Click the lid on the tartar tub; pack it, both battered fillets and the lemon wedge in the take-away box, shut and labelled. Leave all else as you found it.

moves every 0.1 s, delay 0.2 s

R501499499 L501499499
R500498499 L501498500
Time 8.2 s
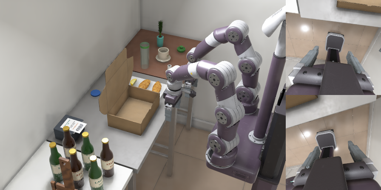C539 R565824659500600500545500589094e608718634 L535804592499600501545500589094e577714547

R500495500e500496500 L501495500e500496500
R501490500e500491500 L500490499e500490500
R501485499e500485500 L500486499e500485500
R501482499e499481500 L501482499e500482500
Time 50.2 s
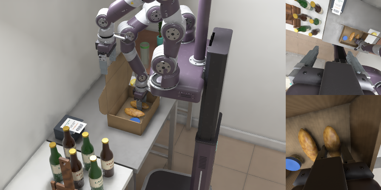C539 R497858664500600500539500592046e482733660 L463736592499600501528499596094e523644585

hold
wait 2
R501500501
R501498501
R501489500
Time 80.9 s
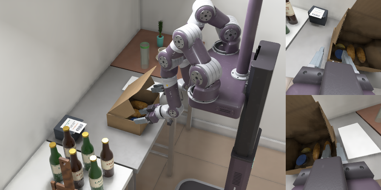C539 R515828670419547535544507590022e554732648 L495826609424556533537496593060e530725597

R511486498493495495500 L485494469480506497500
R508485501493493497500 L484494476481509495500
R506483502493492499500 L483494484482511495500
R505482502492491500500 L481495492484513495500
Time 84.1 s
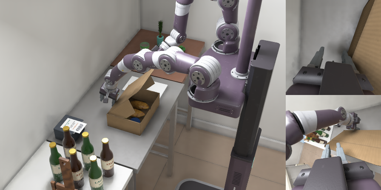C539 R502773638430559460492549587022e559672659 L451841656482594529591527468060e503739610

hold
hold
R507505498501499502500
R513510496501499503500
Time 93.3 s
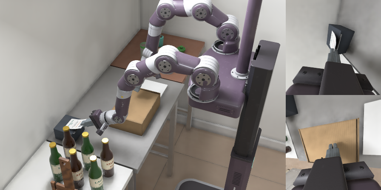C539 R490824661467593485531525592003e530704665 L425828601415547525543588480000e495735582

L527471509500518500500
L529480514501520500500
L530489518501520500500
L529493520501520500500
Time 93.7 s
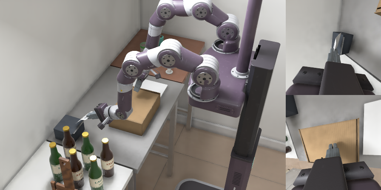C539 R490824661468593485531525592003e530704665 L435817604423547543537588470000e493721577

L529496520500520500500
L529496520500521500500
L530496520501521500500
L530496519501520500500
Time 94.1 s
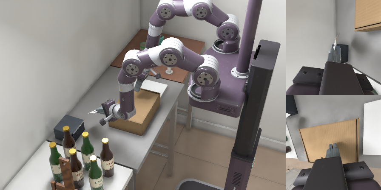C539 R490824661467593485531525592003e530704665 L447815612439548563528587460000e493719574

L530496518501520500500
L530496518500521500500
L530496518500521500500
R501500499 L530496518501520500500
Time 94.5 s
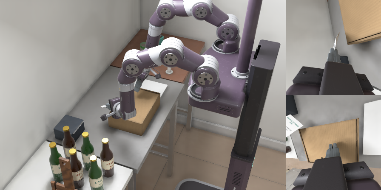C539 R490824661467593485531525592003e530704665 L459814620459548578515588454000e493718574

R500501498 L531497518501520500500
R500501497 L532497517500521500500
R500501496 L531497517500521499500
R501502496 L529499518500520499500
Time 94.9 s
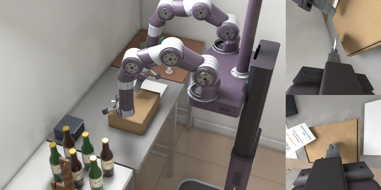C539 R490825660467593485531525592003e530705665 L472813628486548586500587451000e493717576

R500502496 L526503520500520500500
R500502497 L521509521501520500500
R499502497 L517514519501519500500
R500502497 L511521511500514500500
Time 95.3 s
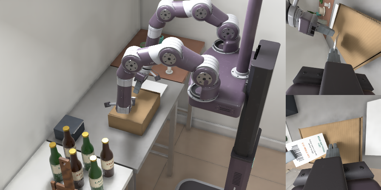C539 R489826658467593485531525592003e529706664 L481815636508548587488587453000e493720581

R500501497 L505525502500508500500
R501501496 L500525495
R501501496 L499522493
R501501497 L498520493
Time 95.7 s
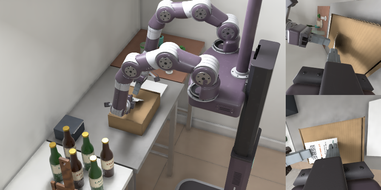C539 R489827657467593485531525592003e529707663 L483825638521548585482588455000e492732583

L499517494
R501500499 L500509497
hold
L501500500
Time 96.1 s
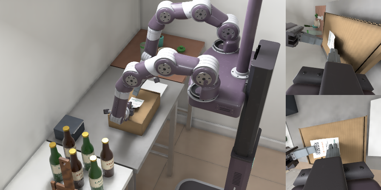C539 R488827656467593485531525592003e529707662 L482832636520548586482588456000e493739581

hold
hold
hold
R501504499 L501498500500500500514
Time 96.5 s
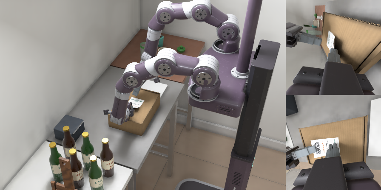C539 R489827656467593485531525592003e529708662 L482832636520548585482588455000e493740581

R500509497 L501497500
R499513493
R498515491
R498514493
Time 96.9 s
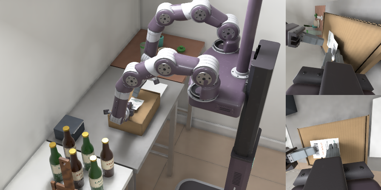C539 R488831655468593485531525592003e528711661 L482832636520548585482588455014e493739581

R500511497 L501498499
R501506499 L500496495
L499493491
R502504499 L497492487
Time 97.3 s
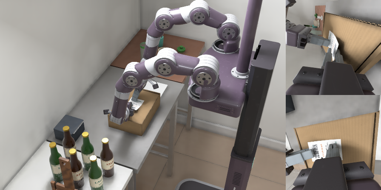C539 R487835653467593485530525592003e527715659 L482831635520548585482588455014e493738580

L497491486
L499489484
R502503499 L502486483
R501498497 L504483481
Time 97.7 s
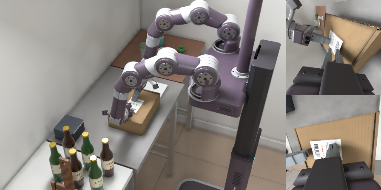C539 R487835653467593486530525592003e527715659 L481827628520548585482587455014e491735576

R499493493 L505481478
R495493485 L506478475
R492496478 L508477473
R495504481 L508477474
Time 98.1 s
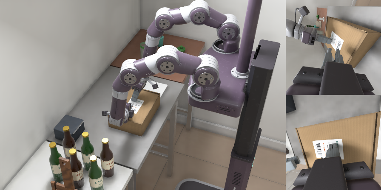C539 R485833650468593485530525592003e527714657 L483820619520548585482587455014e490726568

R497509488 L507479476
R500508496 L506482481
R501504499 L505485484
R501498498 L504488488
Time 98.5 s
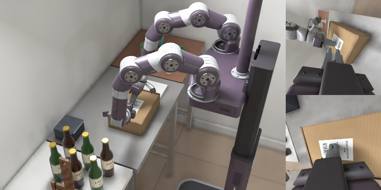C539 R483835644467593486531525592002e526716652 L486811608520548585482587455014e491717560

R499493494 L503491491
R495491486 L502495495
R494492480
R495499483
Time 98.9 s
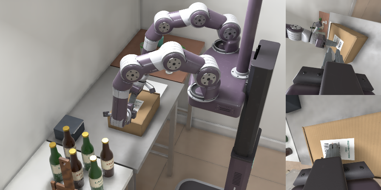C539 R482833641468593485531525592003e526714650 L486808605520548585482587455014e492713557

R498506489
R499509495
R500508498
R501505500
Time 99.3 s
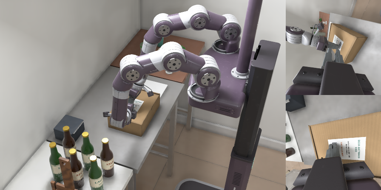C539 R480835635468593486531525592003e525717646 L486808604520548585482587455014e492713557

R502503499 L501499500
R502494499
R501486500
R501486500
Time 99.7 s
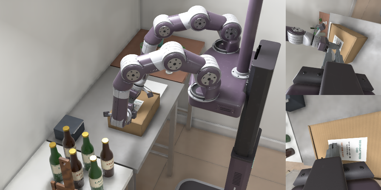C539 R480834635468593486531525592003e525716646 L486808604520548585482587455014e492714557

hold
hold
R502499501
hold
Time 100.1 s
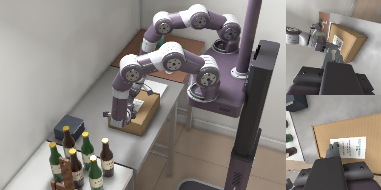C539 R480831635467593485531525592003e525713646 L486808604520548585482587455014e492713557

hold
hold
R502499501
hold
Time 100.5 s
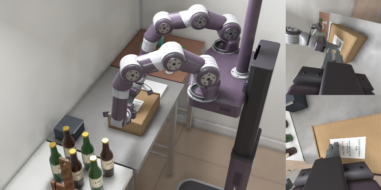C539 R480831635467593485531525592003e525713646 L486808604520548585482587455014e492713557

hold
hold
R502489501500500500540 L501496501500500500540
R503479502500500500540 L501492501500500500540
R506471507500500501540 L502488500500500500540
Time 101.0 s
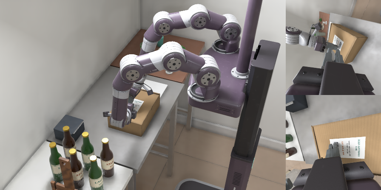C539 R480830635468593485531525592017e525711646 L486808604520548585482587455035e492713557

R511469514500500500540 L502487500500500500540
R518472526500500500537 L502486500
R524477536 L502485500
R528481541 L504486498
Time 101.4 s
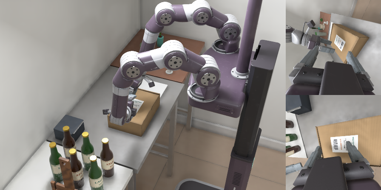C539 R483817641467593485530525592094e528699651 L486803604520548585482587455094e493708557

R529482542 L505489496
R528482541 L507493494
R528482540 L507496493
R526484538 L507499493
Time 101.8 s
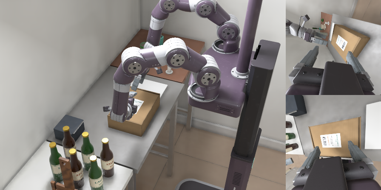C539 R494809659466593485530525592094e534690664 L488798603520548585482587455094e494704555

R523485535 L506500493
R518488527 L506501494
R514492520 L505501495
R509496511
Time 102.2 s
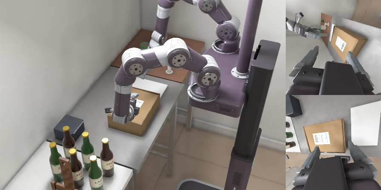C539 R503803673467593485530525592094e540683675 L490799600520548585482587455094e495704552

L502500499
hold
hold
hold
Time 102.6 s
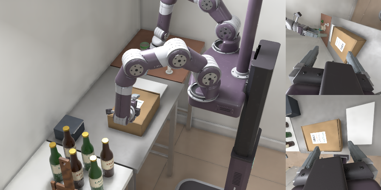C539 R505802676467593486530525592094e542682677 L491799599520548585482587455094e495704552

hold
hold
hold
hold
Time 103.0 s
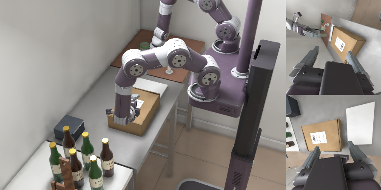C539 R505802676467593486530525592094e542682677 L491799599520548585482587455094e495704552

hold
hold
hold
hold
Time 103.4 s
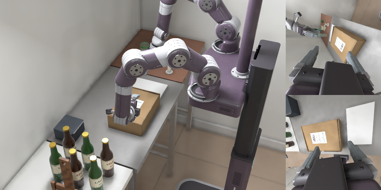C539 R505802676467593486530525592094e542682677 L491799599520548585482587455094e495704552

done
